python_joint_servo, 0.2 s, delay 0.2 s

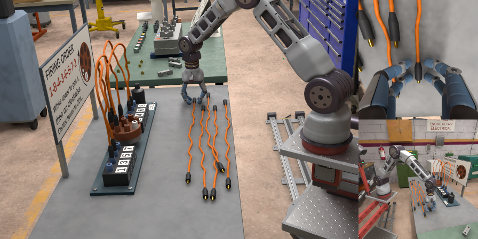R joints 97 39 94 -1 47 -38, 237 -597 16, -1 0 -100, 52 -86 0, 24, tips 18 -20 146, 18 20 147, -18 20 147, -18 -20 147. Torso joints 307. Base. Camera 1684 408 773, -72 -54 -43, -57 82 -8
arm.servo_j([1.693, 0.676, 1.640, -0.010, 0.822, -0.660])
arm.gripper.move(0.024)
arm.move_thumb(0.018, -0.020, 0.146)
arm.move_index(0.018, 0.020, 0.147)
arm.move_middle(-0.018, 0.020, 0.147)
arm.move_ring(-0.018, -0.020, 0.147)
torso.move(0.307)
base.move(0.000, 0.000, 0.000)

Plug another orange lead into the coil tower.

arm.servo_j([1.693, 0.679, 1.642, -0.010, 0.816, -0.660])
arm.gripper.move(0.015)
arm.move_thumb(0.018, -0.015, 0.146)
arm.move_index(0.018, 0.015, 0.146)
arm.move_middle(-0.018, 0.015, 0.147)
arm.move_ring(-0.018, -0.014, 0.147)
